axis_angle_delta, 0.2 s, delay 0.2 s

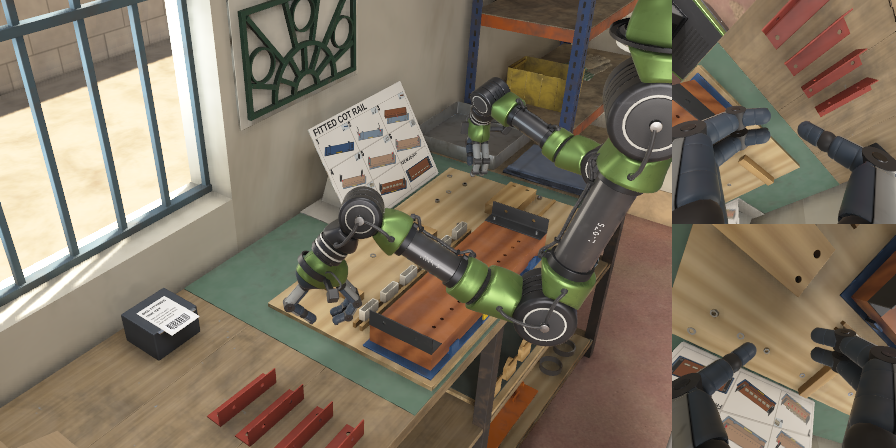R 618 -351 133, -2 8 -100, -68 73 7, 56, tips 0 -38 137, 12 35 137, -12 35 137. L 501 432 194, 0 0 -100, 67 74 0, 26, tips 0 22 129, 12 -21 130, -12 -21 130. Base. Camera -137 1187 1033, 53 -66 -54, -79 -62 -2

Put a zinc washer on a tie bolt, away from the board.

right position: 8.2 -3.4 -5.6; rotation: -0.24 -0.11 0.97 17.2; gripper: 2.7; thumb: 0.0 1.4 -0.8; index: 0.0 -1.3 -0.6; middle: 0.0 -1.3 -0.6
left position: 0.0 0.0 0.0; gripper: 2.6; thumb: 0.0 0.0 0.0; index: 0.0 0.0 0.0; middle: 0.0 0.0 0.0
base: 0.0 0.0 0.0
